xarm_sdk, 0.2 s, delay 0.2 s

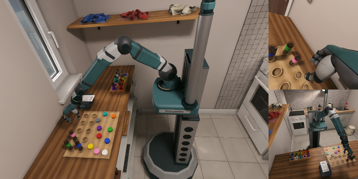R 663 253 159, 0 0 -100, 93 37 0, 38, tips 15 20 124, 21 73 125, 4 74 126. Base. Camera 118 817 870, 16 -76 -62, -99 -13 -10
arm.set_servo_cartesian([662.5, 253.0, 159.2, -179.8, 0.2, 111.7])
arm.set_gripper_position(338)
arm.move_thumb(14.6, 20.2, 124.2)
arm.move_index(21.4, 73.0, 125.4)
arm.move_middle(3.7, 73.7, 125.6)
base.move(0.0, 0.0, 0.0)

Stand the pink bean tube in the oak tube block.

arm.set_servo_cartesian([678.1, 310.6, 140.8, -180.4, -0.1, 115.5])
arm.set_gripper_position(341)
arm.move_thumb(14.7, 19.9, 124.3)
arm.move_index(20.7, 73.3, 125.4)
arm.move_middle(3.6, 73.8, 125.6)
